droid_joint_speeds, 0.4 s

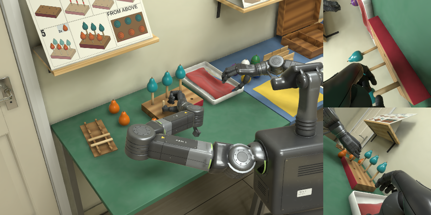R joints 111 29 -96 76 156 -34 -69, 644 33 95, 15 56 -82, 17 80 58, 62, tips 15 8 124, 21 85 125, 4 85 125, -13 86 121, -27 88 109. L joints -46 109 53 133 10 -69 20, 569 363 91, 59 74 -31, -78 62 -1, 13, tips 18 -27 106, 17 -67 108, 6 -43 74, -10 -40 66, -21 -39 60. Torso joints 112. Base. Camera -673 643 1083, 77 -16 -62, -21 -98 0

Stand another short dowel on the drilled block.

[0.00, 0.00, 0.00, 0.00, 0.00, 0.00, 0.00, 0.35, 0.000, 0.000, 0.000, 0.000, 0.000, 0.000, 0.000, 0.000, 0.000, 0.000, 0.000, 0.000, 0.000, 0.000, 0.000, 0.30, -0.15, 0.15, 0.08, 0.49, 0.00, -0.08, 0.86, 0.000, 0.000, 0.000, 0.000, 0.000, 0.000, 0.000, 0.000, 0.000, 0.000, 0.000, 0.000, 0.000, 0.000, 0.000, 0.000, 0.000, 0.000, 0.000]
